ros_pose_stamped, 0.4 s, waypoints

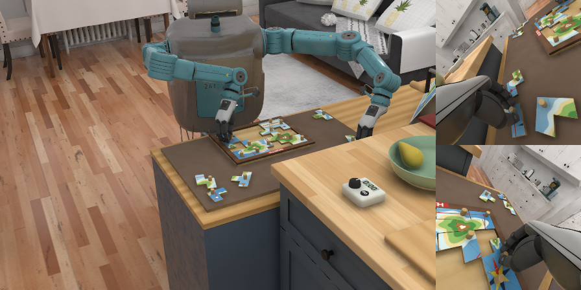R 466 -42 44, 6 0 -100, 72 -69 5, 5, tips 15 35 124, 23 55 125, 6 55 125. L 643 406 40, 0 0 -100, -65 76 0, 18, tips 15 -30 125, 24 -63 126, 6 -63 125. Base. Camera 2191 -370 968, -87 15 -48, 20 98 -6
right_pose: {position: {x: 0.4659, y: -0.0419, z: 0.0440}, orientation: {x: 0.918, y: 0.394, z: 0.028, w: 0.013}}
right_gripper: {position: 0.0046}
right_thumb: {thumb_x: 0.0153, thumb_y: 0.0352, thumb_z: 0.1240}
right_index: {index_x: 0.0232, index_y: 0.0550, index_z: 0.1252}
right_middle: {middle_x: 0.0059, middle_y: 0.0546, middle_z: 0.1252}
left_pose: {position: {x: 0.6434, y: 0.4057, z: 0.0399}, orientation: {x: 0.344, y: -0.939, z: -0.001, w: 0.002}}
left_gripper: {position: 0.0183}
left_thumb: {thumb_x: 0.0149, thumb_y: -0.0300, thumb_z: 0.1247}
left_index: {index_x: 0.0239, index_y: -0.0633, index_z: 0.1255}
left_middle: {middle_x: 0.0061, middle_y: -0.0633, middle_z: 0.1253}
base: {forward: 0.0000, left: 0.0000, turn_left: 0.000}

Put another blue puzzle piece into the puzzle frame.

right_pose: {position: {x: 0.4658, y: -0.0423, z: 0.0433}, orientation: {x: 0.921, y: 0.389, z: 0.027, w: 0.013}}
right_gripper: {position: 0.0082}
right_thumb: {thumb_x: 0.0153, thumb_y: 0.0340, thumb_z: 0.1241}
right_index: {index_x: 0.0234, index_y: 0.0576, index_z: 0.1254}
right_middle: {middle_x: 0.0059, middle_y: 0.0571, middle_z: 0.1253}
left_pose: {position: {x: 0.6433, y: 0.4057, z: 0.0364}, orientation: {x: 0.344, y: -0.939, z: -0.001, w: 0.002}}
left_gripper: {position: 0.0000}
left_thumb: {thumb_x: 0.0150, thumb_y: -0.0389, thumb_z: 0.1247}
left_index: {index_x: 0.0240, index_y: -0.0537, index_z: 0.1257}
left_middle: {middle_x: 0.0061, middle_y: -0.0550, middle_z: 0.1254}
base: {forward: -0.0003, left: 0.0006, turn_left: 0.000}
